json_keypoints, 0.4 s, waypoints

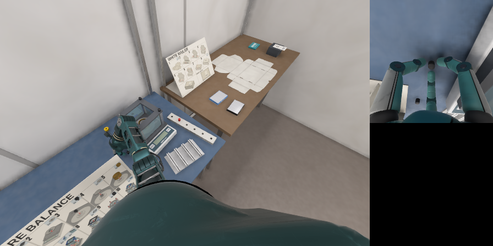R 536 182 19, 0 0 -100, 25 -97 0, 28, tips 0 -22 153, 20 11 153, -19 11 153. Base. Camera 100 -22 781, 56 -18 -81, -30 -95 0
{"arm": {"points": [536.2, 182.3, 138.8, 530.3, 205.8, 18.8, 542.4, 159.1, 18.8], "thumb": [0.0, -22.1, 152.6], "index": [19.7, 11.3, 152.9], "middle": [-19.5, 11.2, 152.5]}, "base": [0.0, 0.0, 0.000]}

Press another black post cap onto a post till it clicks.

{"arm": {"points": [536.1, 182.3, 138.9, 531.9, 199.1, 18.9, 540.6, 165.8, 18.9], "thumb": [0.0, -14.8, 152.6], "index": [12.7, 7.2, 153.0], "middle": [-12.8, 7.3, 152.6]}, "base": [0.3, 0.0, 0.000]}
